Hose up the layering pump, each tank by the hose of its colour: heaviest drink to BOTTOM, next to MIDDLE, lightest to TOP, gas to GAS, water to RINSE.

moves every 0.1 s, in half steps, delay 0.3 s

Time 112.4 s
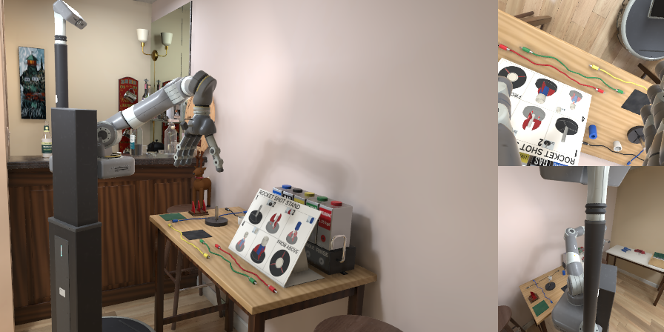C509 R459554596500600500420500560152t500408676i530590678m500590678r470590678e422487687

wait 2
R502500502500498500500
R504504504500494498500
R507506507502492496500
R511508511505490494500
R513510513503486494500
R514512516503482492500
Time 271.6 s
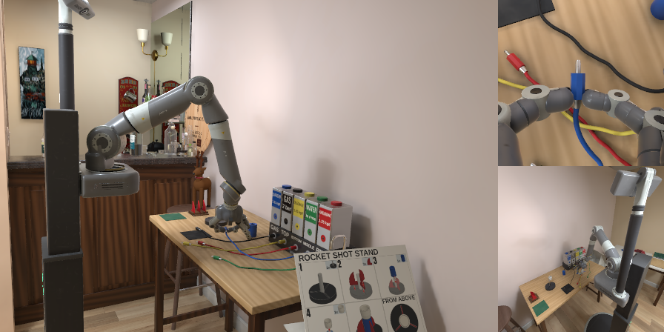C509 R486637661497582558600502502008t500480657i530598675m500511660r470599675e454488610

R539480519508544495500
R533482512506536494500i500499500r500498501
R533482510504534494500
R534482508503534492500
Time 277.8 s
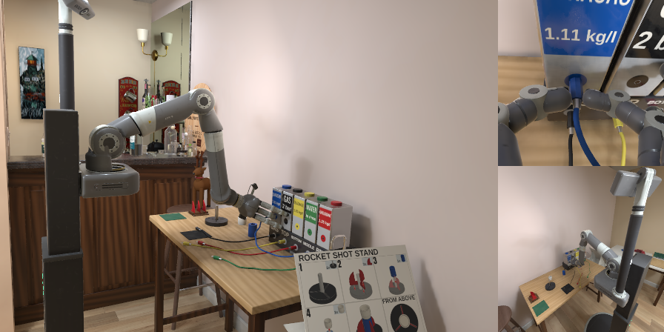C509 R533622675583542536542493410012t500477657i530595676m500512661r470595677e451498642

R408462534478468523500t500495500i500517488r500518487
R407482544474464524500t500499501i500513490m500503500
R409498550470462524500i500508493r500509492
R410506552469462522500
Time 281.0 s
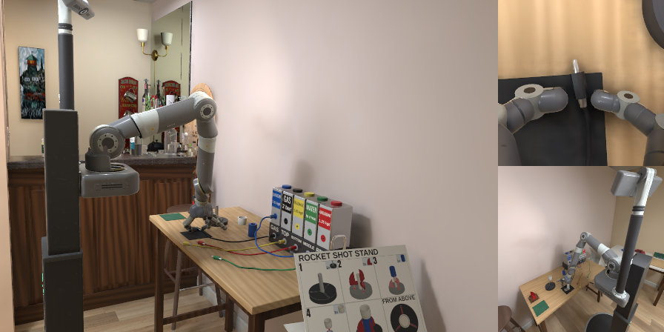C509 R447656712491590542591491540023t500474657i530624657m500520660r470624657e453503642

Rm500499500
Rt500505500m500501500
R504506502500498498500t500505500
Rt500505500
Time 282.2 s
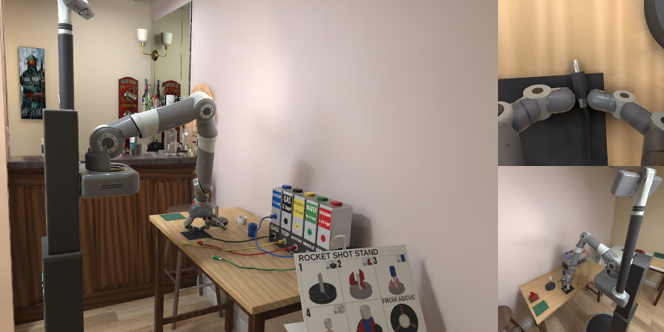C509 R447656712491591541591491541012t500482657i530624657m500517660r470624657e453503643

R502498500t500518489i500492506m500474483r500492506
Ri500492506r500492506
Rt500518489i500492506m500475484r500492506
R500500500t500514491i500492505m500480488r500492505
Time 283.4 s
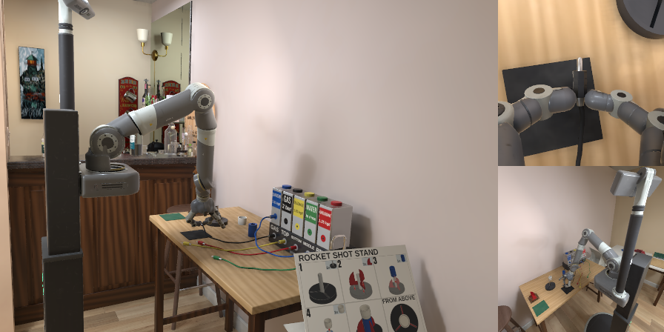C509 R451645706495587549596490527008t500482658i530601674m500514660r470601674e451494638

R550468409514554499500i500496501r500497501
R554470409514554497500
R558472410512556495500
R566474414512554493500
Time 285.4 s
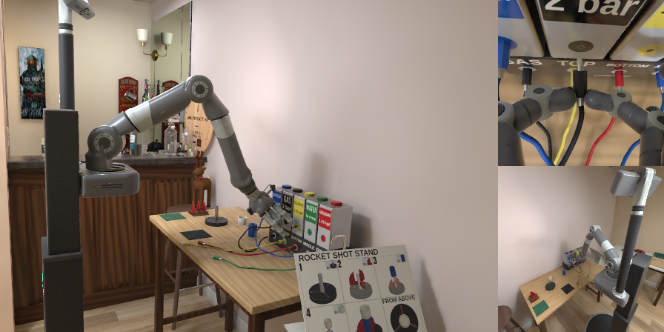C509 R537627655559578524547492412008t500482658i530594676m500514660r470594676e452487620

R510500503496502506500t500509494i500496502m500489495r500496502
R518498507491504511500i500500499m500489494r500500501
R517498509493502510500t500511493i500503499m500486492r500503499
R511496509496502504500t500512492i500504498m500482489
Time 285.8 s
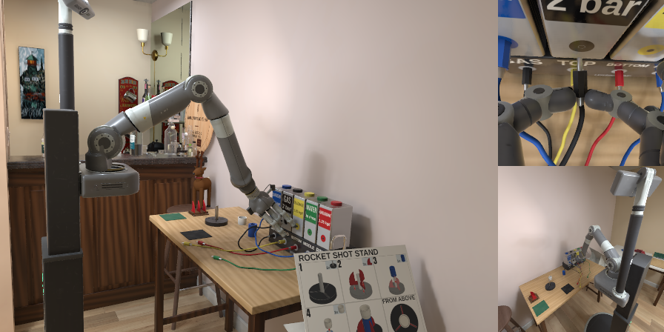C509 R537627655558578523546491412008t500483658i530591678m500514660r470591678e452486621

R506492502t500509494i500502500m500486493r500501499
R504488504500504500500m500488494
R506486504500506502500t500510493i500501500m500485491r500501499
R510486505t500512492m500482489
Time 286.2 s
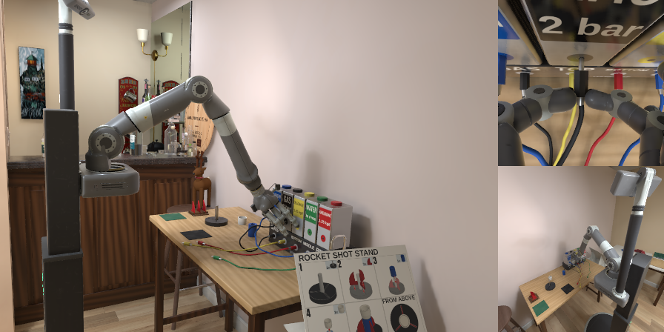C509 R540626656554582518545490411008t500483657i530593677m500514661r470593677e451487627

R510490505503502492500t500514491i500501499m500479487
R508498501507500484500t500515490m500477485r500501500
R506500498512498477500t500517489m500474483
R506500498514496471500t500518488m500473481e516514471
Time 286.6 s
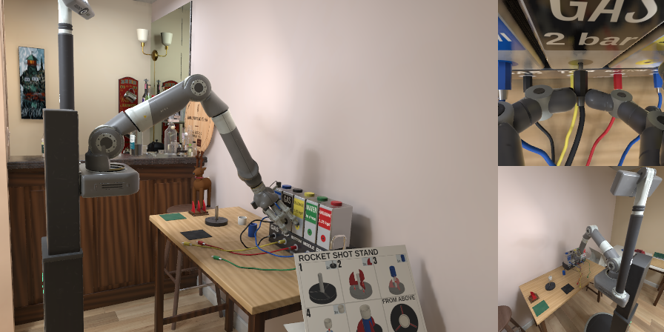C509 R540624657555582517542490410008t500483657i530594677m500514661r470593676e449486628

R506500498514496471500
R504502500516496471500
R502500500516496471500
R502500500516496471500
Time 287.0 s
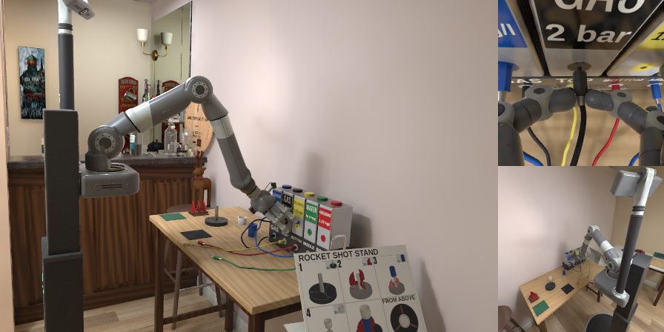C509 R541624657568568526543491410008t500483657i530594676m500514661r470594676e453489623

R502500500516496473500
R502500500514498475500
R502498500509498485500
R504498502504498494500
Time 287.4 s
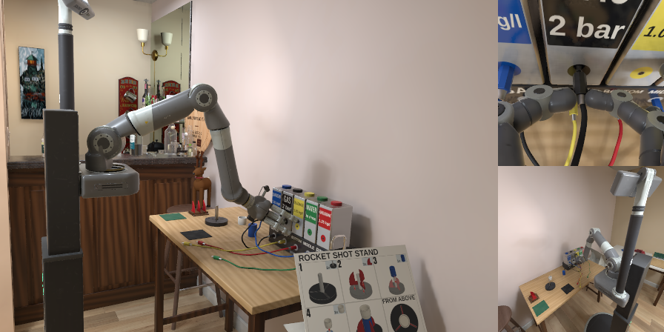C509 R541624657580549534544492410008t500483657i530594676m500514661r470594676e458497616

hold
hold
R504500504
R508502507
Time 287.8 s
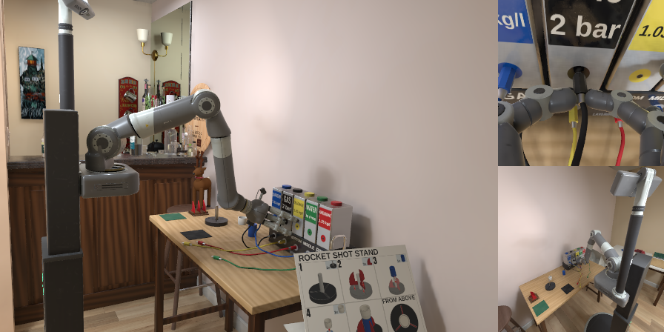C509 R541624657583542537544493410008t500483657i530594676m500514661r470594676e461500613

R511502511
R515500513
R515500513
R517498513
hold
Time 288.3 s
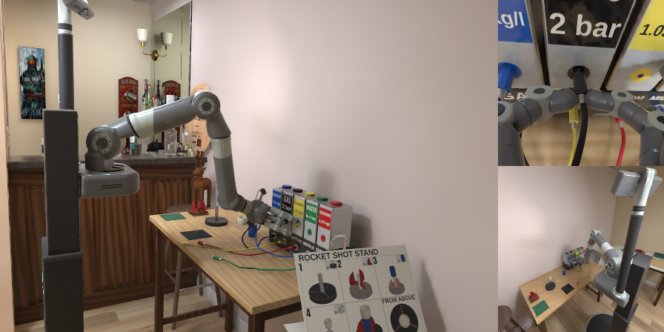C509 R542624657583542537544493410008t500483657i530594676m500515660r470594676e461501614

R515498513t500516490m500472480
hold
hold
hold
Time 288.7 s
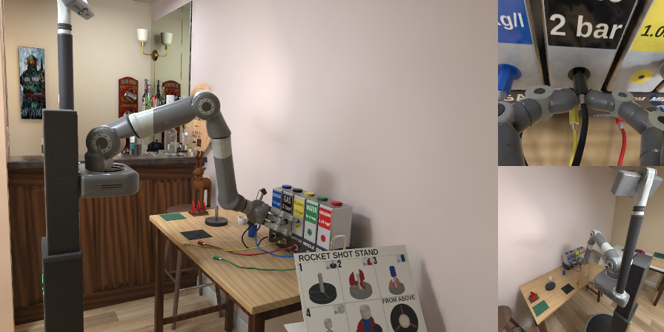C509 R542624658583542537544493410008t500483657i530594676m500515660r470594676e461501614

hold
hold
hold
R504498504t500510495m500483491
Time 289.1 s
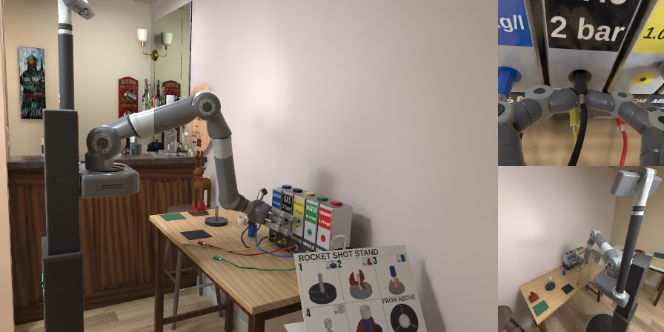C509 R543624658583542537544493410008t500483657i530594676m500515660r470594676e461501614

R496498502t500501500m500498500
R494498500t500499500m500501500
R492496499t500497500m500503500e498494506
R482476495500498500500t500495500m500504500e488474501
R468456492496492502500t500492500i500507497m500508500r500507497
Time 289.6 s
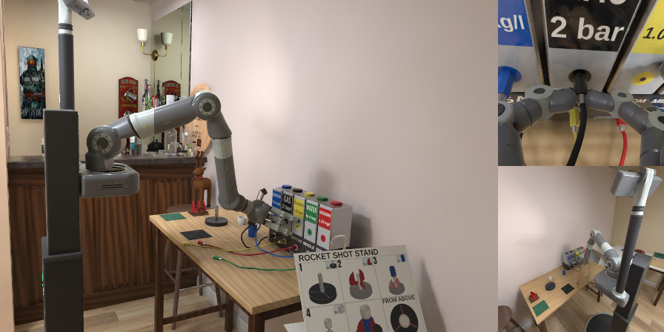C509 R542624658583542537544493410008t500483657i530594676m500515661r470594676e461501614

R441440488490480505500t500486501i500518490m500514500r500517491
R416434491484466507500i500520489r500517491
R406448496480456507500i500519488r500516490
R406464502476452504500i500514489r500514490
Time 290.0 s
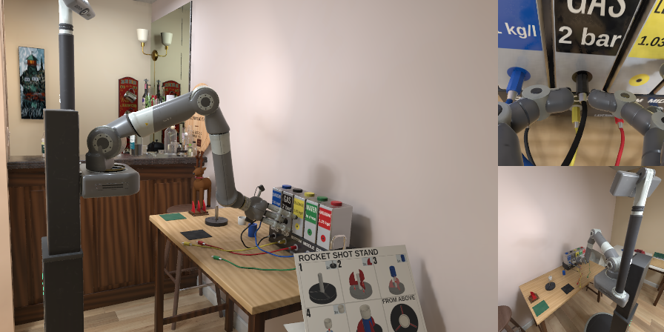C509 R537617657581543540548491413019t500478657i530598675m500520660r470597675e455490612

R409478506474448502500i500509492r500512491e454444493
R411484510474446500500i500506495r500509492e460454497
R413492510476444500500i500504497e466464496
R415500509478442501500r500504496
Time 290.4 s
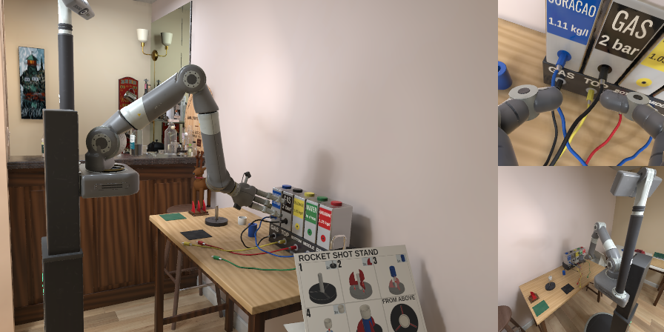C509 R516607657564554555573480435040t500468658i530619662m500531660r470618663e444474608

R417506509478442499500r500503497
R419512509480442499500r500503497
R419520509480440501500r500503497
R424526505480440501500r500503497
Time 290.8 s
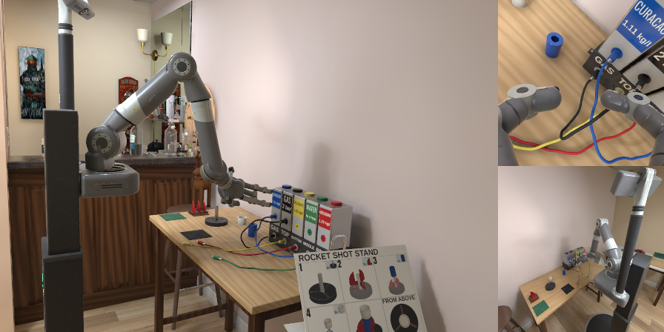C509 R499605659542563566591471469041t500467658i530625657m500531660r470620661e439469608

R425534507482438503500r500503497
R425540507482438503500r500503497
R425548507480438503500r500503497
R425552507478438505500r500503497
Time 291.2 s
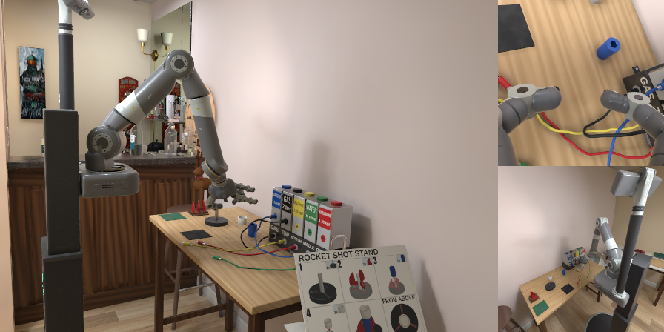C509 R479610661510573567592468521041t500467658i530624657m500531660r470619662e437468612

R428558505476438502500r500504496
R430562505476438500500
R428568505476438498500r500506495
R431572506476442496500
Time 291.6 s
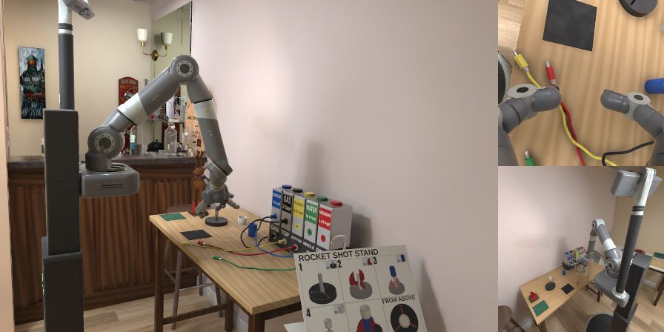C509 R462621662480582553572476565041t500467658i530624657m500531660r470616665e440473624

R446568504482454495500
R464558504488470495500r500505496
R482534501494486498500r500505496
R494512500r500505496
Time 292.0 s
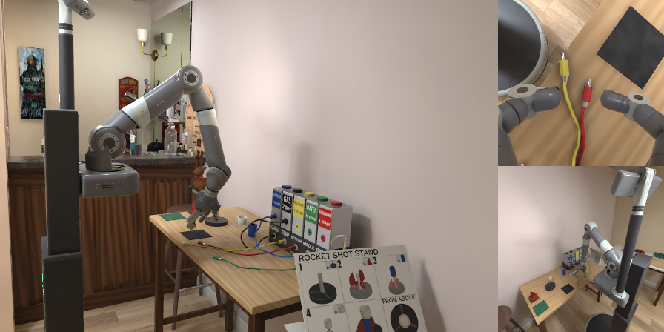C509 R446636662463589526536488592041t500467658i530624657m500531660r470618663e440482642

Rr500505496
hold
R500504500t500505500m500495500
R498526500t500506500
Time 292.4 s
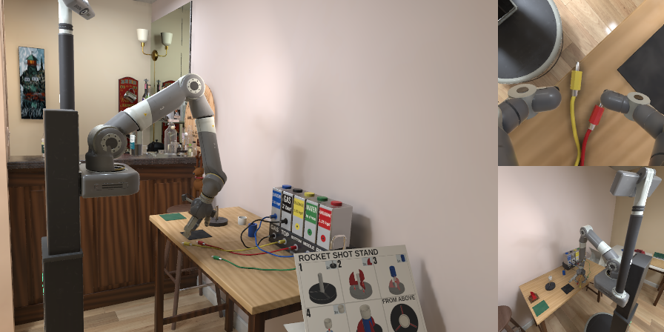C509 R443642662463591519527491596041t500467658i530624657m500531660r470622660e440485646

R498550500m500495500
R498558500m500495500
R498552500t500502500m500495500
R498534500t500502500m500495500
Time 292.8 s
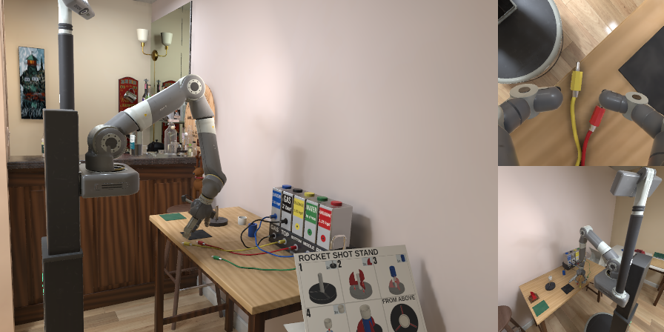C509 R443644662463591519527491596035t500470658i530624657m500528660r470623659e442487646

R500520498t500503500m500495500
R502508500t500504500m500495500
Rm500495500
Rt500503500m500495500
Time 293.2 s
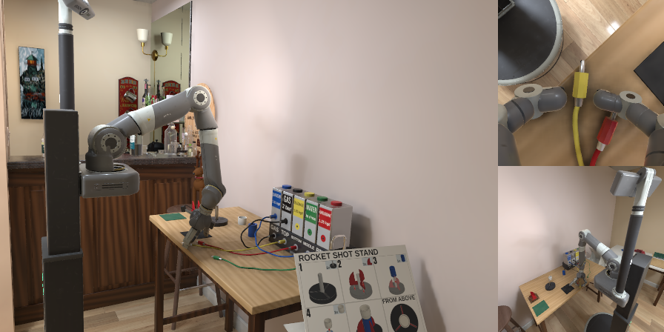C509 R442656662462591519527491596025t500473658i530624657m500522660r470623659e447497648

Rt500504500m500495500
Rt500504500m500495500
Rt500504500m500495499
Rt500504500m500498499
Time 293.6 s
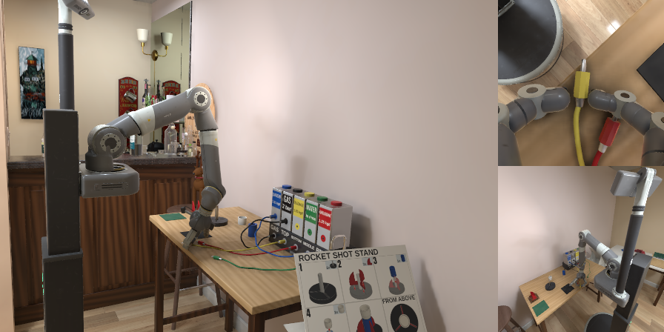C509 R442656662463591519527491596016t500477658i530624657m500516660r470623659e447497648

Rt500502499m500494497r500501499
Rt500509495i500497503m500484490r500498501
Rt500515491i500493506m500474482r500495504
R500502500t500516490i500491508m500473481r500492506
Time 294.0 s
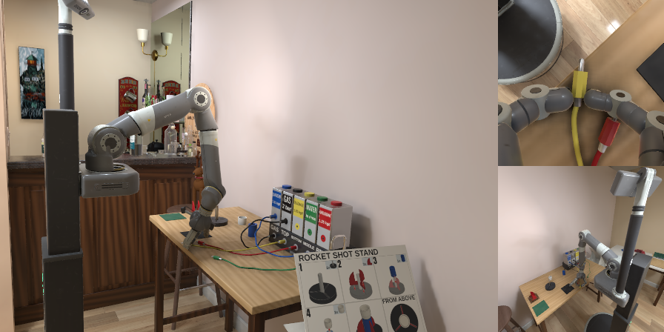C509 R442656662463591519527491596010t500480658i530624657m500513660r470623659e447497648

Rt500518490i500492507m500471480r500492506
R500498498i500492506r500493506
R502478496502504506500i500492505r500493505
R510454495503512514500i500494504
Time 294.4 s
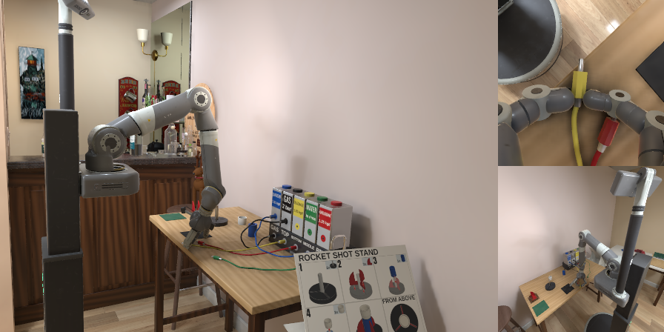C509 R443656662463591520527490596008t500481657i530619662m500512660r470617663e447497648

R527436490509530521500i500494504r500496502
R537430486515546523500i500492505m500471478r500495503e522472415
R545436483519554523500i500494503r500495503e529480396
R545446483523558522500i500497502r500494503
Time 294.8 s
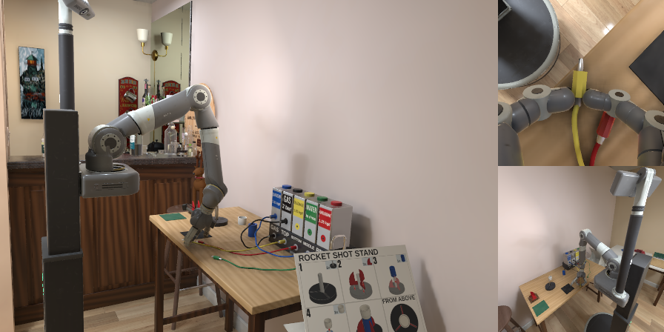C509 R444651662460589523532490594008t500481658i530609669m500512661r470609669e447494645

R545454485523558518500i500498501
R543458485525558516500i500496502
R543460485525560512500i500498501r500496502
R545462483526560508500i500498501r500495502
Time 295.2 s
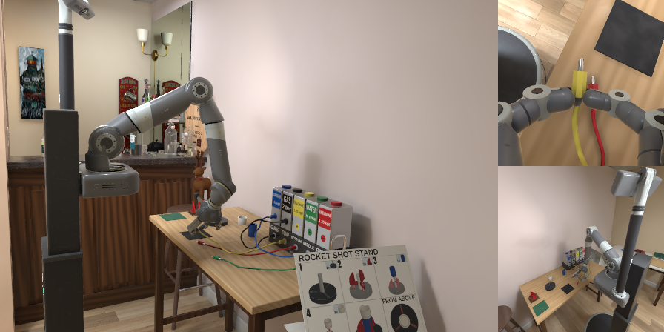C509 R454636659463576553571487569008t500481658i530603673m500512661r470602673e453488620

R545464483526560504500
R549468483524560502500
R553470481522560499500i500499500r500498501
R557470482520560497500
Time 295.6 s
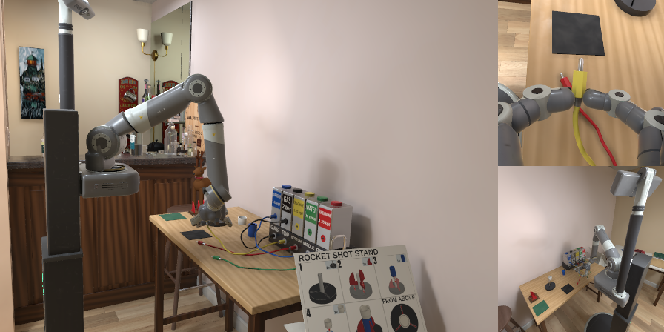C509 R464627657487562577594484529008t500481658i530600674m500512661r470597675e454487599

R563472480518560497500
R570476478514558497500i500497501
R576480475508556499500
R584484473504554498500e495498490
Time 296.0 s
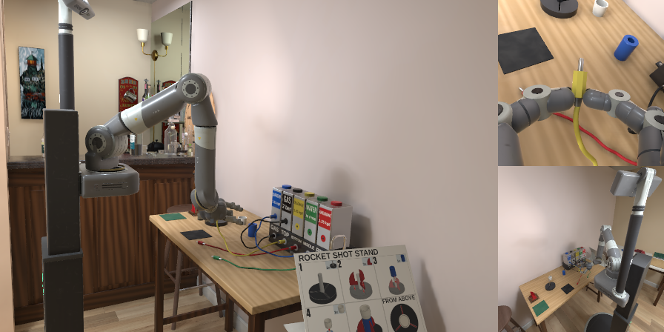C509 R476621654519551584598483489008t500481658i530599675m500512661r470595676e453488586

R594490472500552502500i500498501e497492510
R606494471495548508500
R612500469491544511500
R614504469489540517500
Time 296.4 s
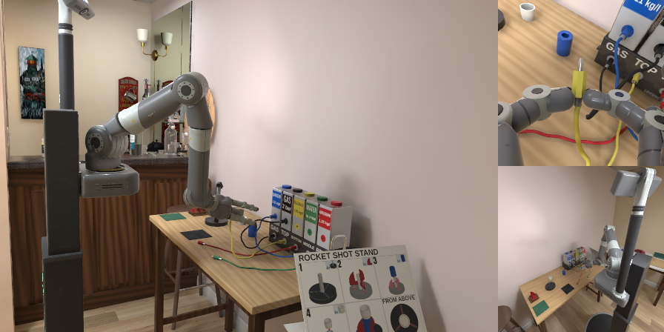C509 R493616648552545572584484449008t500481658i530596676m500512661r470594676e451488579

R612510473489534521500
R612514477488532523500
R607522483486530525500
R597526490486526527500
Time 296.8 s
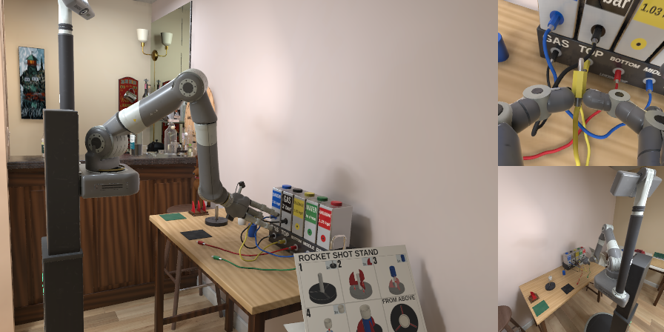C509 R521617641568556547563488423008t500481658i530595676m500512661r470594676e451484588

R572528499486518523500
R544526505489510517500
R520514505493504510500
R506504500496502504500
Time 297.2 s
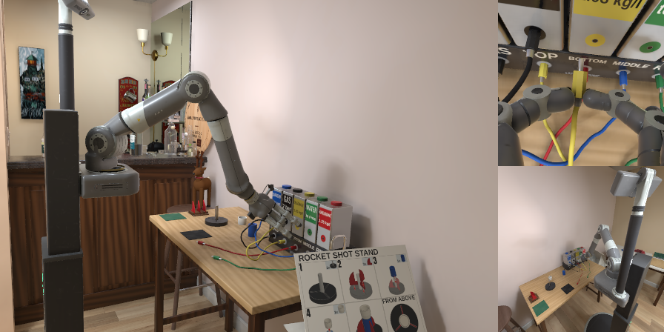C509 R543623637563572529549492413008t500481658i530595676m500512661r470594676e454488599

Rt500516490i500499500m500473480
Rt500513492i500496501m500477484r500497501
Rt500509495i500494502m500482489r500494502
Rt500508496i500497501m500485491r500496501
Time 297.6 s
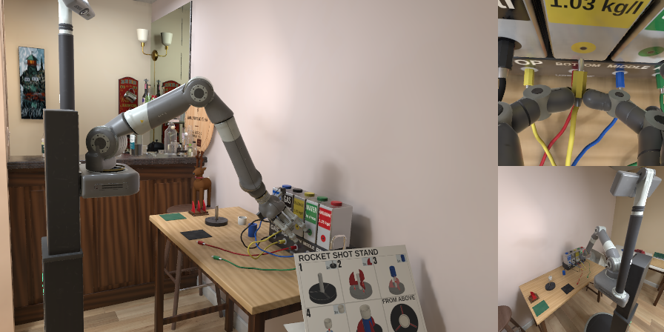C509 R547626638559577524547491412008t500481658i530595676m500512661r470594676e455490603

Ri500501500r500499500
Ri500503499r500503499
hold
R508502505498500502500
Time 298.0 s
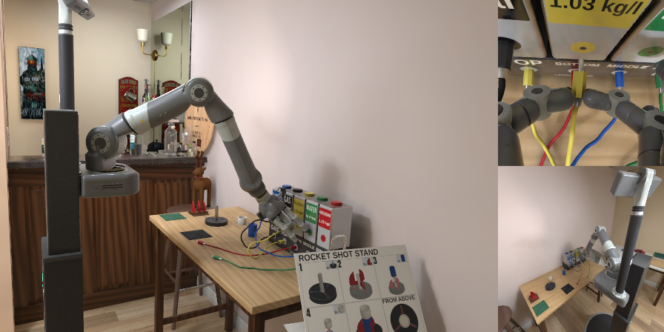C509 R547626638559577524547491412008t500481658i530590678m500512661r470590678e455489604

R520506507498502504500
R521504509498502504500
R516500507498502504500i500502499r500501499
R508494503498504504500
